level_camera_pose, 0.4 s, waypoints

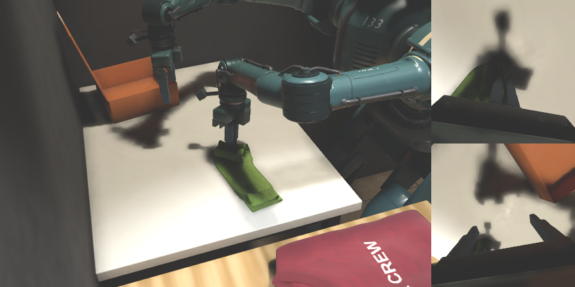R -163 576 1047, 0 100 0, 5 0 100, 110. L -4 693 928, -7 99 -12, 56 14 82, 6. Base. Camera 715, -4 59 80, 100 6 0
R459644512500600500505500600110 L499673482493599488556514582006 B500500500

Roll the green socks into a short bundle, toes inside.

L500665476503599510529490595000
